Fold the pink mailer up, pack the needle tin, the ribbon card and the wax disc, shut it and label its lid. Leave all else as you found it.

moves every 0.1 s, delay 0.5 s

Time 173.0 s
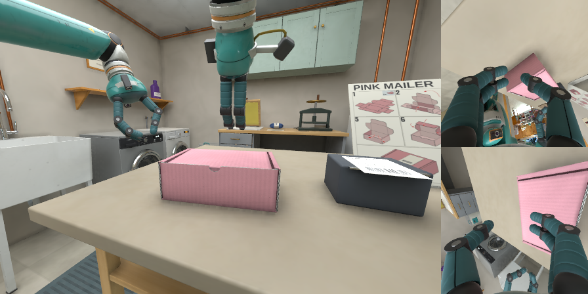C510 R514498331515573567480568430055t500458646i512531647m488530647e580446294 L454508350533593485585477547017t500517643i512482645m488483645e417463286 E496510

R503501498502501499500t500506498i500493498m500494498
R501502500t500502499i500498499m500499499
Rt500508499i500497499m500497499
Rt500510498i500495499m500495499
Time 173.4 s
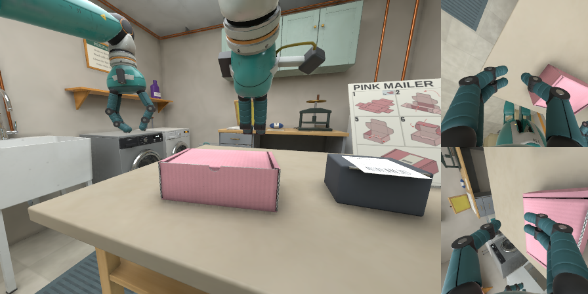C510 R522500326524555580484584448035t500471646i512523647m488523647e577442294 L444505356503600498599497511023t500520645i512481646m488481646e420457286 E496510

Rt500509498
R500500499t500497501i500504501m500504501
L500501500
hold
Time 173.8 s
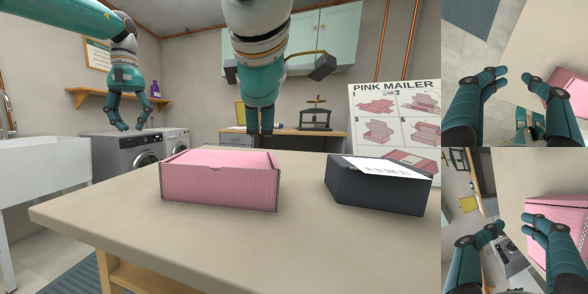C510 R524501326525553581484585449026t500476644i512519646m488519646e577442293 L443505357500600500600500507023t500521645i512481646m488480646e420457286 E496510

L500501500
hold
hold
B497499495
